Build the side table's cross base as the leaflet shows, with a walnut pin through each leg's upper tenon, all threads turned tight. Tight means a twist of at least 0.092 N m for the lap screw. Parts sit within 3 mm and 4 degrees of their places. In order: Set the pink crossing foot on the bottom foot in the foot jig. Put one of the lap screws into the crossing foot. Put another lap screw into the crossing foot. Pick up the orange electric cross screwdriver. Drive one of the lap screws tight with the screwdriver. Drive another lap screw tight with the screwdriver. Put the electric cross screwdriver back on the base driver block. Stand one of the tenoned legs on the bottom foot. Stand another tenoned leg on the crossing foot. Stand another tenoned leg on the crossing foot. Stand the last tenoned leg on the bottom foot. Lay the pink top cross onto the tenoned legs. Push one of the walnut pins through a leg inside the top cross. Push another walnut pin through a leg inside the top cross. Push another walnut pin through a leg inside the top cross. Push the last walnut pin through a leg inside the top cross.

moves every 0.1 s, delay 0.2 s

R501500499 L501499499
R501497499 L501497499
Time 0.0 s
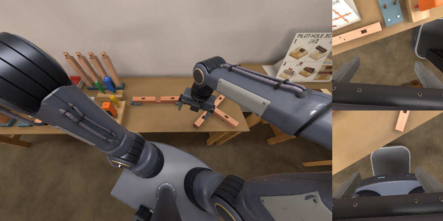C559 R531611311500600500592500460110e566529245 L376611313500600500592500460110e445530283

R501492499e500492500 L501491499e500492500
R501485499e500484500 L501484499e500484500
R501478499e500479500 L500478499e500479500
R501474499e501479499 L501474499e501479500
R500474499e501479499 L501474499e501479500
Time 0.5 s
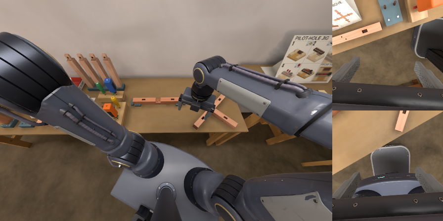C559 R531610311500600500592500460110e566529245 L376611313500600500592500460110e445530283

R501477499e500479499 L501476499e500479500
R501480499e500479500 L500479499e500479500
R501479499e500479500 L500479499e500479500
R501479499e500480500 L501479499e500480500
R500480499e500480500 L501480499e500480500
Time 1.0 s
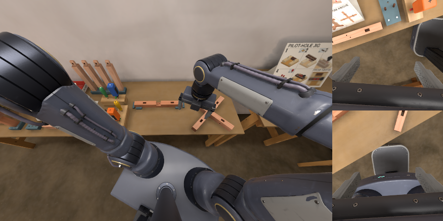C559 R531609311500600500592500460110e566530245 L376609314500600500592500460110e445531283

R501480499e500479500 L501479499e500479500
R501482499e500479500 L501481499e499479500
R501486499e499480501 L501485499e498480500
R501492499e499488501 Le499488500
hold
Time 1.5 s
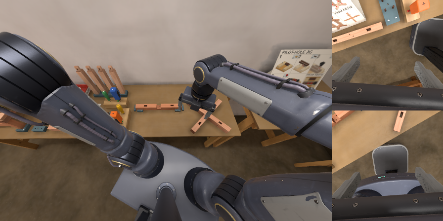C559 R531610311500600500592500460110e566530245 L376610314500600500592500460110e445531283

hold
hold
hold
hold
B501501505
B504503515
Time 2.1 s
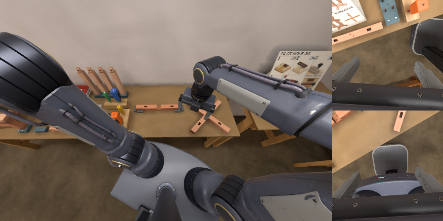C559 R531611311500600500592500460110e566529245 L376611314500600500592500460110e444530283

L500499499 B507505527
R500500500 B509508538
B511510549
B514512560
B516514567
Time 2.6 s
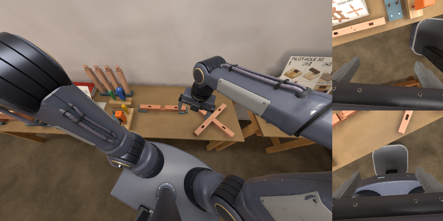C559 R531611311500600500592500460110e565529245 L376611314500600500592500460110e444530283

B517515572
B517515574
B518516577
B517516575
B517515574
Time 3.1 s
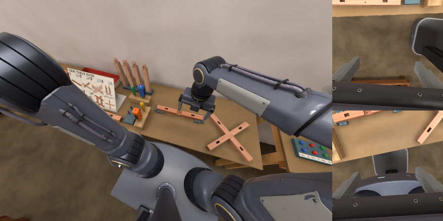C559 R531611311500600500592500460110e565529245 L376611313500600500592500460110e444530283

B516514570
B514512560
B513511553
B510509543
B508507533
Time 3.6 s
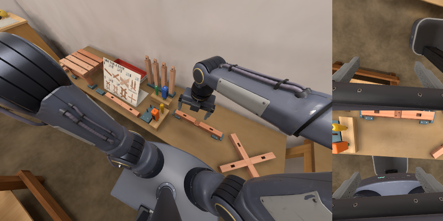C559 R531611311500600500592500460110e566529245 L376611313500600500592500460110e445530282

B505504520
hold
hold
hold
hold
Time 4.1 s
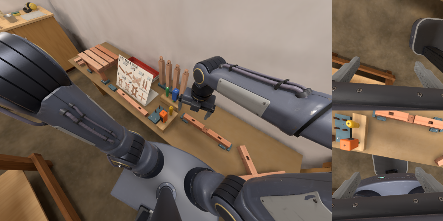C559 R531611311500600500592500460110e566529245 L376611313500600500592500460110e445530282

L500501501500499500474
L501509510500497500500
L502519522500494500500
L502528532500490500500
L503535538500488500500
